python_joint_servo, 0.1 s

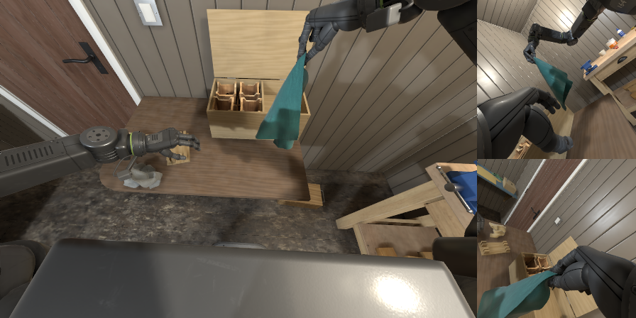R joints 96 53 -63 116 88 -71 24, 489 -116 442, 18 15 -97, 73 65 23, 0, tips 13 37 105, 23 40 105, 4 41 105, -9 36 47, -18 35 42. L joints 76 86 -97 129 158 -24 -90, 388 164 222, 20 -54 -82, -28 77 -58, 49, tips 13 -8 104, 20 -70 105, 5 -70 105, -8 -34 55, -18 -32 50. Torso joints 757. Base. Head 3 57. Camera 122 4 613, 54 3 -84, 5 -100 0
right.servo_j([1.678, 0.933, -1.096, 2.019, 1.529, -1.233, 0.426])
right.gripper.move(0.000)
right.move_thumb(0.013, 0.037, 0.105)
right.move_index(0.023, 0.040, 0.105)
right.move_middle(0.004, 0.041, 0.105)
right.move_ring(-0.009, 0.036, 0.047)
right.move_little(-0.018, 0.035, 0.042)
left.servo_j([1.318, 1.494, -1.699, 2.244, 2.752, -0.413, -1.575])
left.gripper.move(0.049)
left.move_thumb(0.013, -0.008, 0.104)
left.move_index(0.020, -0.070, 0.105)
left.move_middle(0.005, -0.070, 0.105)
left.move_ring(-0.008, -0.034, 0.055)
left.move_little(-0.018, -0.032, 0.050)
torso.move(0.757)
base.move(0.000, 0.000, 0.000)
head.move(0.051, 1.002)

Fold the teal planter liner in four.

right.servo_j([1.769, 0.918, -1.129, 1.997, 1.556, -1.233, 0.468])
right.move_thumb(0.015, 0.060, 0.095)
right.move_index(0.016, 0.029, 0.100)
right.move_middle(0.004, 0.032, 0.100)
right.move_little(-0.018, 0.035, 0.043)
left.move_thumb(0.012, -0.009, 0.104)
left.move_little(-0.017, -0.032, 0.050)
